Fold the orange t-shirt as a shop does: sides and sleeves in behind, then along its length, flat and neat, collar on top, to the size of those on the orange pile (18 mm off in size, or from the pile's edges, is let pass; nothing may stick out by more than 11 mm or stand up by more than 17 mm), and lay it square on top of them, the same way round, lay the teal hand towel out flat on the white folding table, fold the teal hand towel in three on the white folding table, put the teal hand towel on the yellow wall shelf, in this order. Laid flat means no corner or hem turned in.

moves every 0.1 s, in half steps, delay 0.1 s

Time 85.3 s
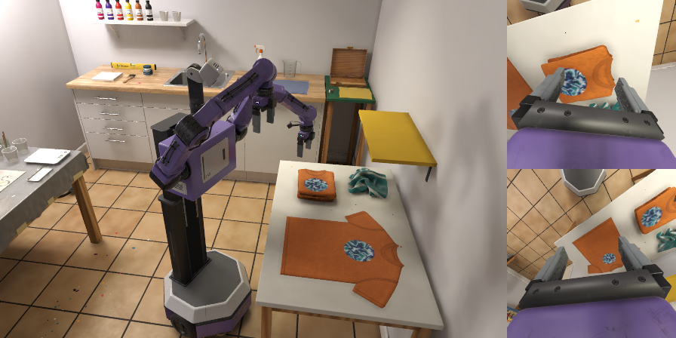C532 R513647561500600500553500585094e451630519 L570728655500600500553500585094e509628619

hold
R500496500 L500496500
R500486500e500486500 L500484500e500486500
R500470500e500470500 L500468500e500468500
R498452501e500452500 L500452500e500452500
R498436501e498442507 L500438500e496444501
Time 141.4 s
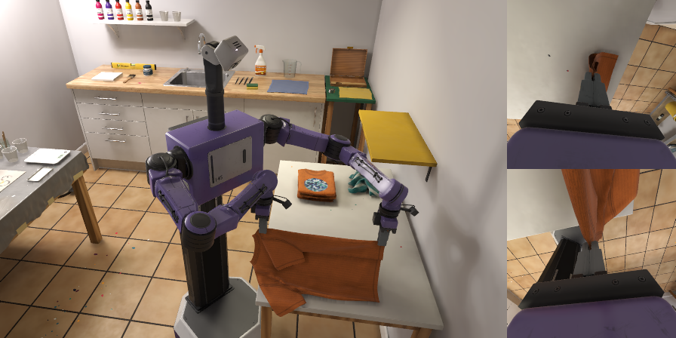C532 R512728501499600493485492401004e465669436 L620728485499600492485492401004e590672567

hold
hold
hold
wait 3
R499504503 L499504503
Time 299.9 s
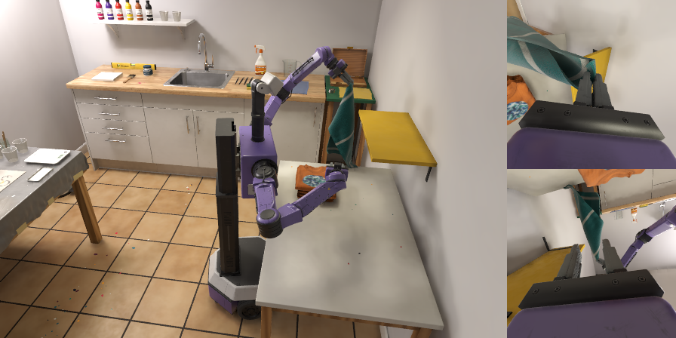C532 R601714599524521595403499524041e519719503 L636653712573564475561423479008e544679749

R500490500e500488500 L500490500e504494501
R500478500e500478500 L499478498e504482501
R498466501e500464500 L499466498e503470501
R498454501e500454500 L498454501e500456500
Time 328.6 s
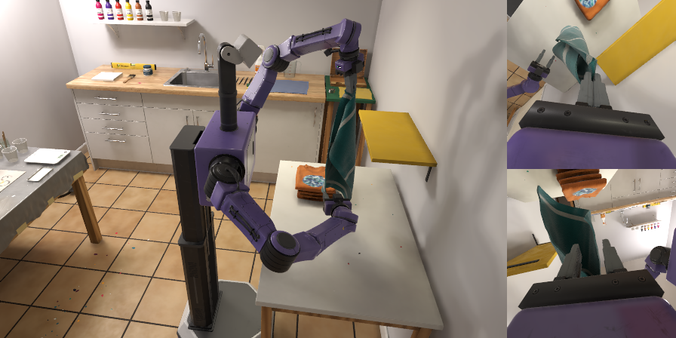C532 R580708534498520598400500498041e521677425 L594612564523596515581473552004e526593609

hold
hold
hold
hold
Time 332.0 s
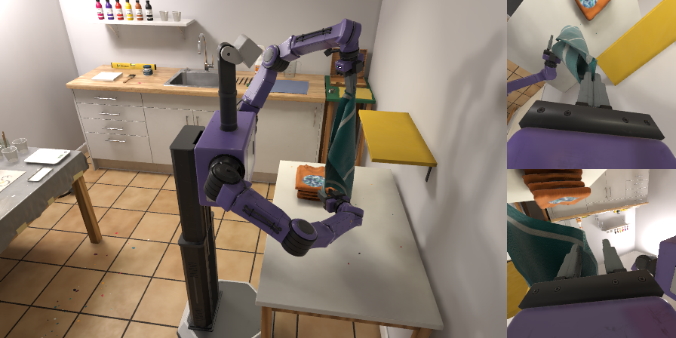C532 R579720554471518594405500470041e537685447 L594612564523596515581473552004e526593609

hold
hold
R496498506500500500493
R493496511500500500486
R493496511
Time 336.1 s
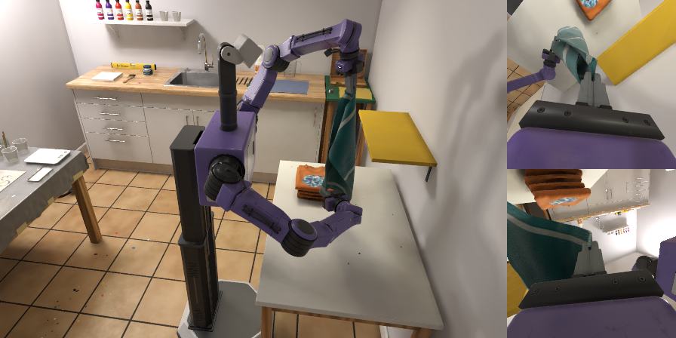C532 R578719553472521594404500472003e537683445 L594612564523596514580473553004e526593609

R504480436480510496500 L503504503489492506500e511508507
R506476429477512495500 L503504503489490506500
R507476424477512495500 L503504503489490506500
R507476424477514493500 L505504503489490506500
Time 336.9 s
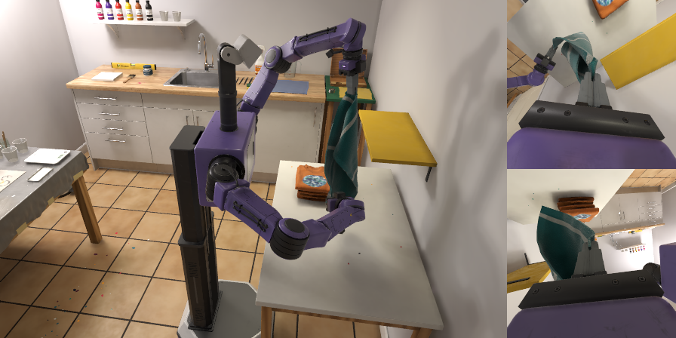C532 R580712530487545589401500486003e528668428 L596614565515599504576485564004e528595611

R509476424473514494500 L507520502484486509500
R509476424473514494500 L508526504484486509500
R511474423473514494500 L508530504482486508500
R510476421473516494500 L508532506482486508500
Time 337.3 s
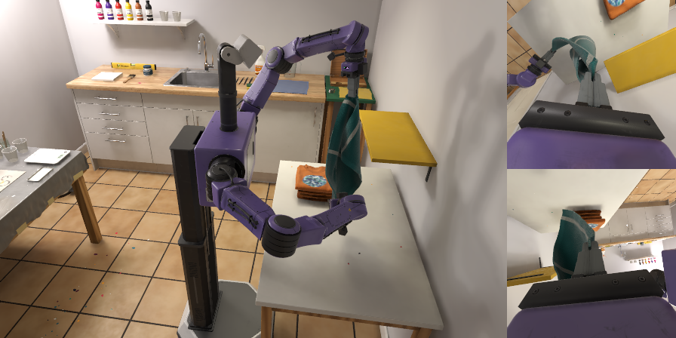C532 R582708518496558582400502494003e521659421 L597617565511599497571495570004e530596613

R510474421470516493500 L510530505480484509500
R510474421470516493500 L510530505482484510500
R510474421470516493500 L509532503482484510500
R511474423473516494500 L509534501480484511500e513518534
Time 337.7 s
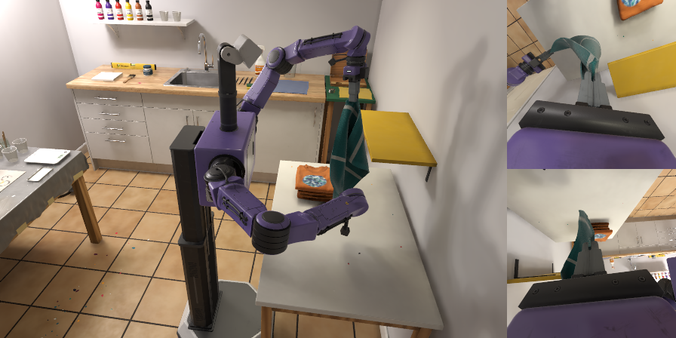C532 R583704505505570571400506502003e514653417 L598623566506599487565506576004e531598618

R511476423472516492500 L509538501480484511500e512520538
R512476427472518490500 L509544503478482511500
R511478431469518489500 L509550503476480512500
R511478436468518487500 L509558503475478512500
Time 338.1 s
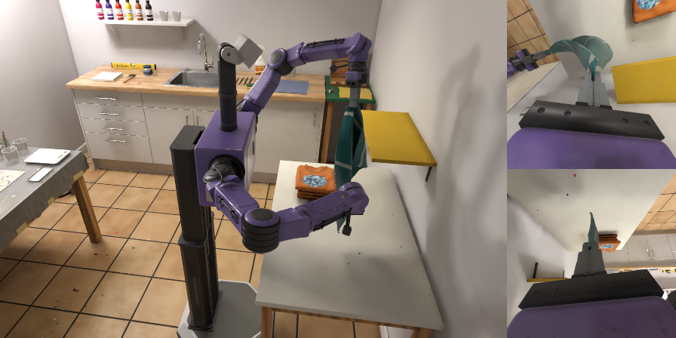C532 R585700493515579559401511510003e508648414 L600629566502597477557518580004e533601624

R511478436468518485500 L509564503473478513500
R511478437467518483500 L509568503471476514500
R511478437467520483500 L511572503471476516500
R512478439467520483500 L511572501471476516500
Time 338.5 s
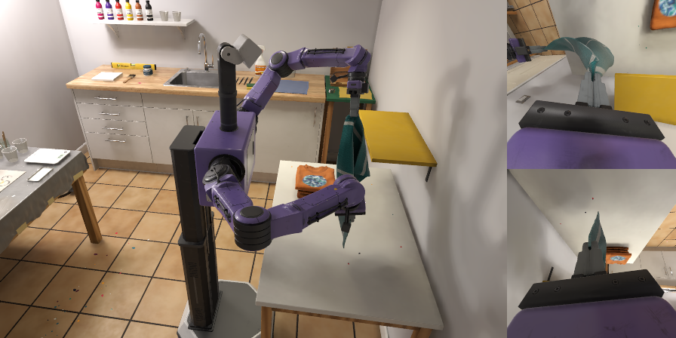C532 R587697482527587542404522517003e503645413 L602639567499593463544534583004e534605632

R511478442470518485500 L511572501473478515500e508544550
R512480448472518484500 L511572501473478513500
R511482455472516486500 L509572501475478512500
R511486463475516487500 L507572502476480512500
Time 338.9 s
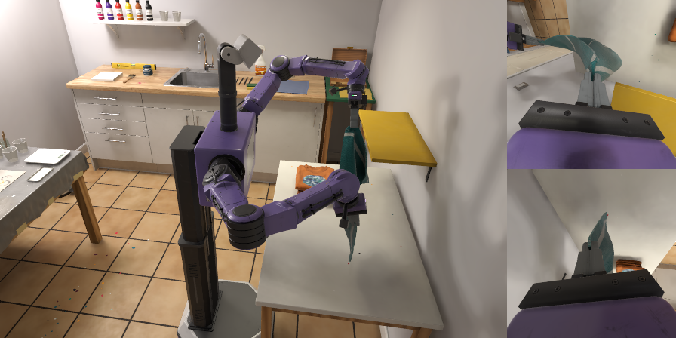C532 R589693473538589524408533522003e499643412 L604651567497586449531550581004e535612640

R511488469475514487500 L507574502478482511500
R510488474477512488500 L506574500478482511500
R511490475477512488500 L506576500480482511500
R510490478479512488500 L506576500480482511500
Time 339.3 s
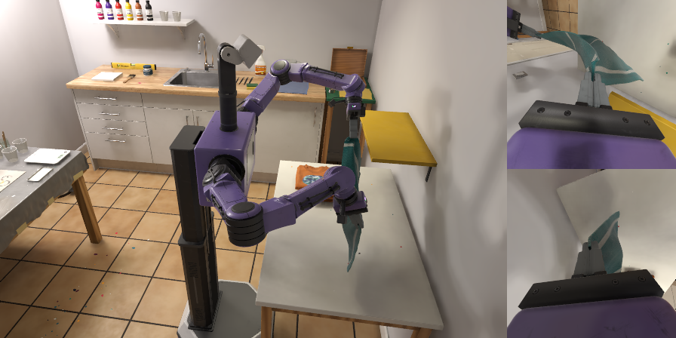C532 R590691468545589509413542524003e498641412 L605663567498579438518561577004e536618646

R510490478479512488500 L504576501480484511500
R510490478479512488500 L504576501480484511500
R510490480480512490500 L504574501480484509500
R509490482482512491500 L504568501482484508500
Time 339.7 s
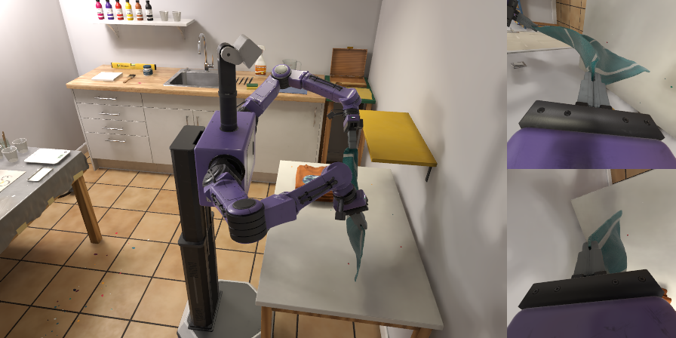C532 R592690464551586495417551524003e499639413 L606676567499571430508570571004e536625650

R508492485484510490500 L504558501483486507500
R505494488487508494500 L504544499489490506500e504530513
R503496491490504495500 L502530499493492504500e503524510
R502496493 L499516498
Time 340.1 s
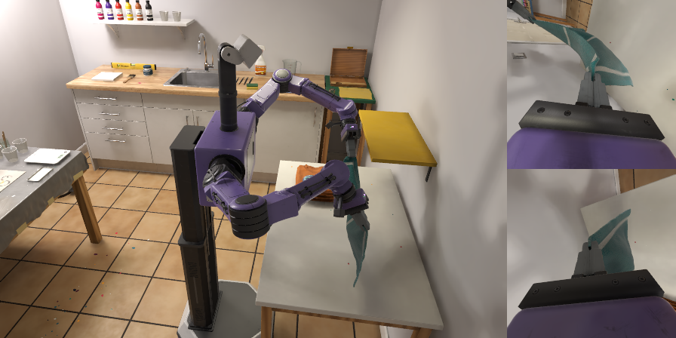C532 R593689462555583485421557524003e501637414 L606685567502565424500576565004e537631653

L500508500
L500502500498500501500
hold
R500500500
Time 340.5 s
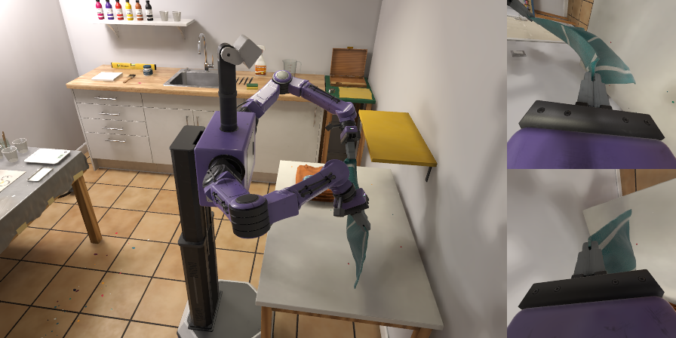C532 R593688461555582483421557523003e501637414 L607687567502564424499576564004e537632654

hold
hold
hold
hold
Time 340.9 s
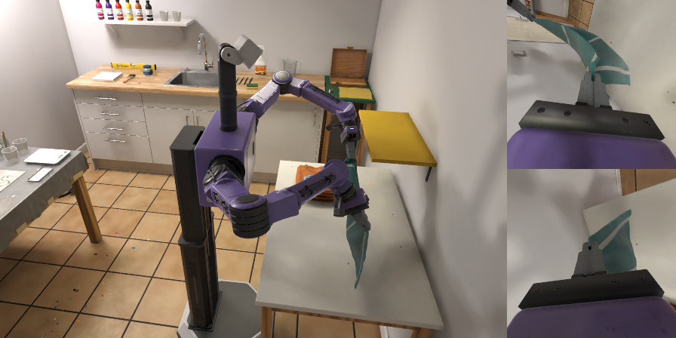C532 R594689461555582483421557523003e501637414 L607687567502564423499577564004e537633654

hold
hold
hold
hold
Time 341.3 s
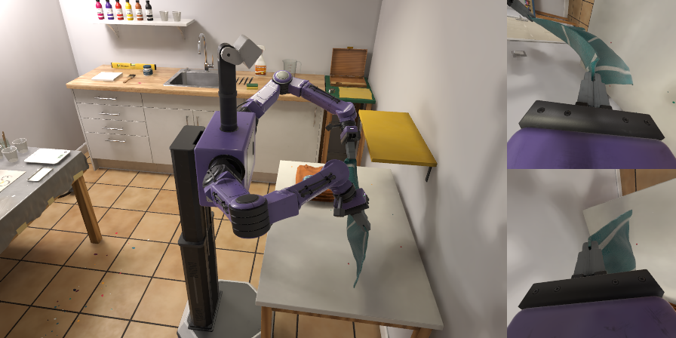C532 R594689461555582483421557523003e501637414 L607687567502564423499577564004e537633654

hold
hold
hold
hold
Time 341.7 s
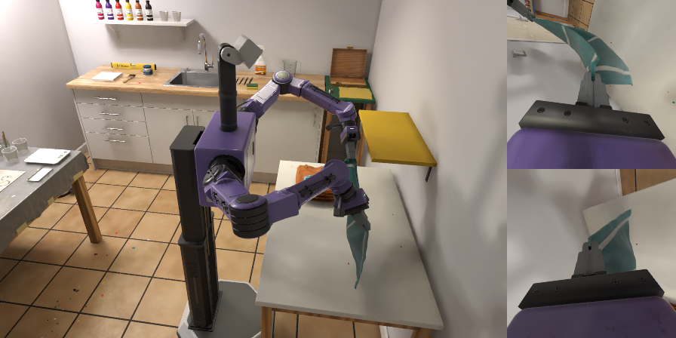C532 R594689461555582483421557523003e501637414 L607687567502564423499577564004e537633654

hold
hold
hold
hold
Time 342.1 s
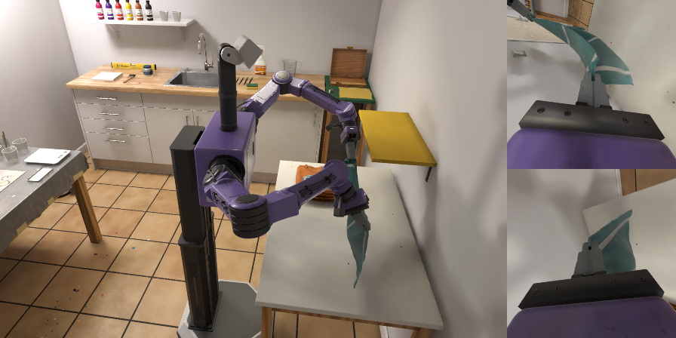C532 R594689461555582483421557523003e501637414 L607687567502564423499577564004e537633654

hold
hold
hold
hold
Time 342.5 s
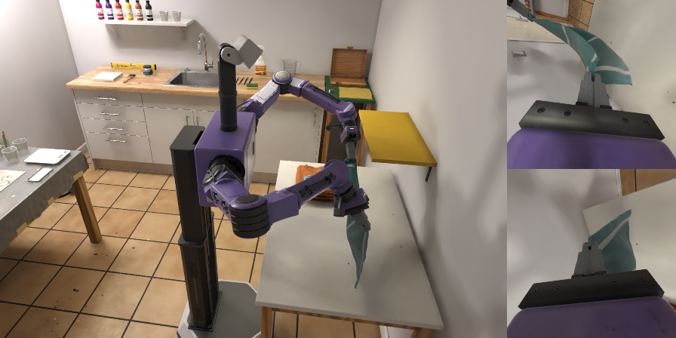C532 R594689461555582483421557523003e501637414 L607687567502564423499577564004e537633654

hold
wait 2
R502500499 B499500500
R504500499 L504500499 B498500500
R508500499 L508500499 B496500500
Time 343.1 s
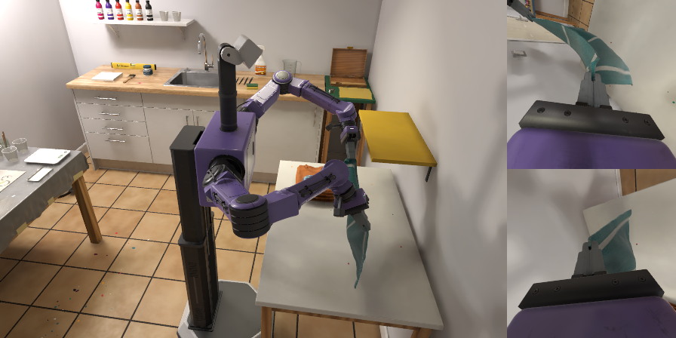C532 R594689461555582483421557523003e501637415 L607687567502564423499577564004e537633654

R514498498 L514498498 B494500500
R518498498 L518498498 B491500500
R522498497 L524498496 B489500500
R527498498 L527498498 B488500500
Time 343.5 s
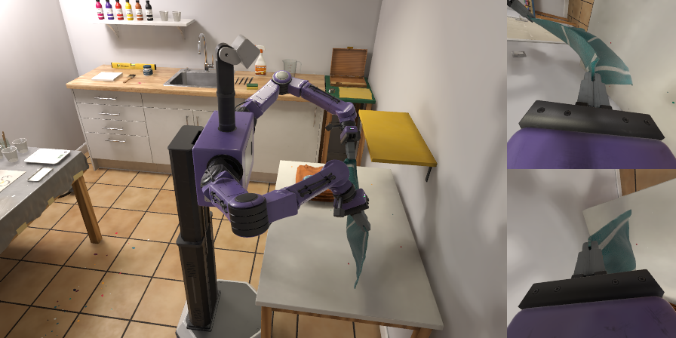C532 R593689461555582483421557523003e500636415 L606687567502564423499577564004e536633653

R530498496 L532498496 B487500500
R536500495 L537498497 B486500500
R539500496 L538500494 B484500500
R540500493 L541500495 B484500500
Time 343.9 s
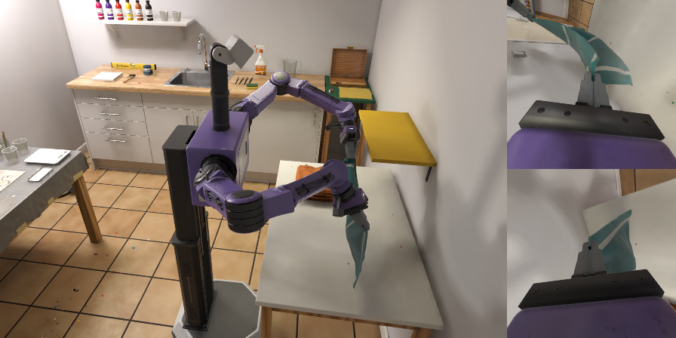C532 R593689461555582483421557523003e498635418 L606687567502564423499577564004e534633651

R541498495 L540500493 B483500500
R541498495 L541500495 B483500500
R542498495 L542500495 B483500500
R542500495 L542498495 B483500500
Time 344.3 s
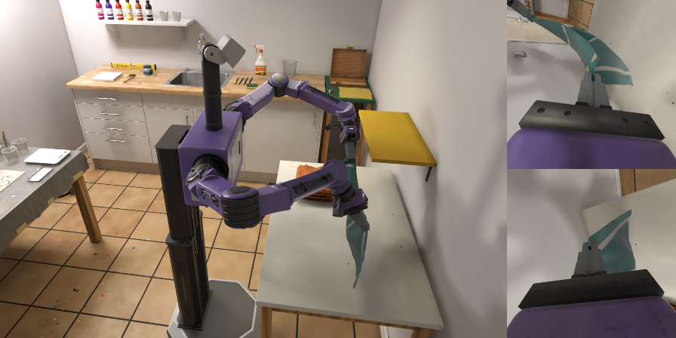C532 R593689461555582483421557523003e495635421 L606687567502564423499577564004e532633647

R541500495 L542500495 B483500500
R541498495 L541500495 B484500500
R537498497 L536498495 B486500500
R534498495 L535498497 B487500500
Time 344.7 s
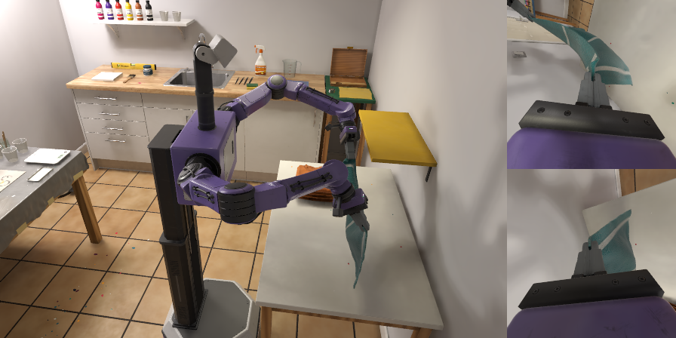C532 R593689461555582483421557523003e493634424 L606687567502564423499577564004e530635643

R532500496 L532500496 B488500500
R528500495 L528500497 B489500500
R522500497 L522500497 B491500500
R518498498 L518498498 B493500500
